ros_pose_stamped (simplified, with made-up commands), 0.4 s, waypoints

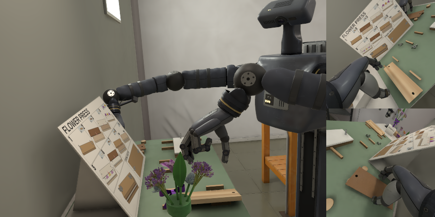R 653 -310 47, -6 2 -100, 20 98 1, 61, tips 15 9 124, 24 85 125, 6 85 125, -10 40 66, -21 39 59. L 548 205 149, 0 0 -100, -82 57 0, 69, tips 15 -5 124, 24 -89 125, 6 -89 126, -10 -40 66, -22 -39 59. Base. Camera 869 753 423, -35 -91 -21, -92 38 -8
right_pose: {position: {x: 0.6527, y: -0.3104, z: 0.0467}, orientation: {x: -0.098, y: -0.995, z: -0.009, w: 0.032}}
right_gripper: {position: 0.0609}
right_thumb: {thumb_x: 0.0151, thumb_y: 0.0088, thumb_z: 0.1244}
right_index: {index_x: 0.0237, index_y: 0.0847, index_z: 0.1254}
right_middle: {middle_x: 0.0061, middle_y: 0.0847, middle_z: 0.1252}
right_ring: {ring_x: -0.0098, ring_y: 0.0403, ring_z: 0.0657}
right_little: {little_x: -0.0214, little_y: 0.0392, little_z: 0.0594}
left_pose: {position: {x: 0.5483, y: 0.2045, z: 0.1490}, orientation: {x: -0.462, y: 0.887, z: 0.000, w: 0.002}}
left_gripper: {position: 0.0691}
left_thumb: {thumb_x: 0.0148, thumb_y: -0.0049, thumb_z: 0.1243}
left_index: {index_x: 0.0240, index_y: -0.0888, index_z: 0.1254}
left_middle: {middle_x: 0.0063, middle_y: -0.0891, middle_z: 0.1255}
left_ring: {ring_x: -0.0097, ring_y: -0.0401, ring_z: 0.0664}
left_little: {little_x: -0.0217, little_y: -0.0393, little_z: 0.0594}
base: {forward: 0.0000, left: 0.0000, turn_left: 0.000}

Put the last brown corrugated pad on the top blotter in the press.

right_pose: {position: {x: 0.6521, y: -0.3108, z: 0.0312}, orientation: {x: -0.099, y: -0.995, z: -0.011, w: 0.031}}
right_gripper: {position: 0.0611}
right_thumb: {thumb_x: 0.0153, thumb_y: 0.0092, thumb_z: 0.1243}
right_index: {index_x: 0.0233, index_y: 0.0848, index_z: 0.1254}
right_middle: {middle_x: 0.0061, middle_y: 0.0844, middle_z: 0.1249}
right_ring: {ring_x: -0.0098, ring_y: 0.0403, ring_z: 0.0658}
right_little: {little_x: -0.0211, little_y: 0.0392, little_z: 0.0595}
left_pose: {position: {x: 0.5482, y: 0.2049, z: 0.1488}, orientation: {x: -0.462, y: 0.887, z: 0.000, w: 0.002}}
left_thumb: {thumb_x: 0.0150, thumb_y: -0.0045, thumb_z: 0.1243}
left_index: {index_x: 0.0240, index_y: -0.0890, index_z: 0.1253}
left_middle: {middle_x: 0.0063, middle_y: -0.0892, middle_z: 0.1256}
left_ring: {ring_x: -0.0097, ring_y: -0.0401, ring_z: 0.0665}
left_little: {little_x: -0.0216, little_y: -0.0393, little_z: 0.0595}
